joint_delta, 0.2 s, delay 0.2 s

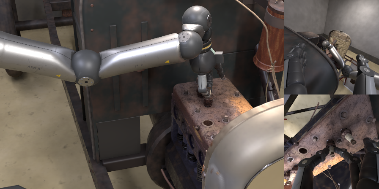R joints 62 -3 27 55 -65 -114 -8, 741 -260 103, 21 1 -98, 55 83 12, 9, tips 0 -14 144, 23 84 142, 0 12 147, -23 85 142. L joints 74 49 -22 138 -61 -6 -141, 465 34 485, 54 -84 -11, -82 -55 16, 126, tips 0 76 145, 23 -74 147, 0 -74 147, -23 -74 147. Torso joints 649. Camera 291 -1276 782, 20 82 -53, 97 -25 -1

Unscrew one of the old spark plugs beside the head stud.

R453507419578703530790502t500498499i500502499m500502499r500502499
